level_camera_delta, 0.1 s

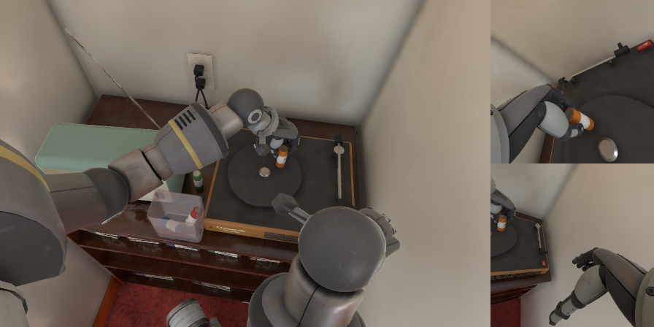R 161 449 163, 0 100 0, 81 0 59, 81, tips 13 -10 103, 18 89 104, 3 90 105, -11 90 102, -24 88 86. L 104 618 456, 0 100 0, -93 -1 -36, 16, tips 12 -24 104, 18 -55 105, 3 -52 106, -11 -49 103, -23 -51 92. Camera 741, 2 83 56, 100 -2 0

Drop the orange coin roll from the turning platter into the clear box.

R499499499 L501491445500500500484t501488497i500509498m501503499r500501500l500501500
